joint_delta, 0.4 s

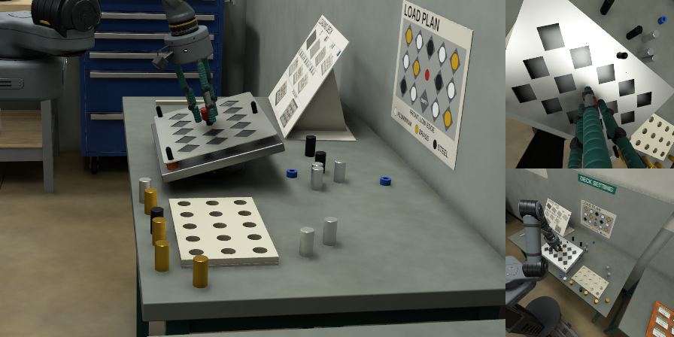R joints 46 -85 30 130 -58 15 12, 475 68 949, 28 0 -96, 93 -25 27, 33. Torso joints 831. Base. Camera 224 -1792 1483, 18 93 -33, 98 -18 5

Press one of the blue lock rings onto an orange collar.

R483515480516514504485505
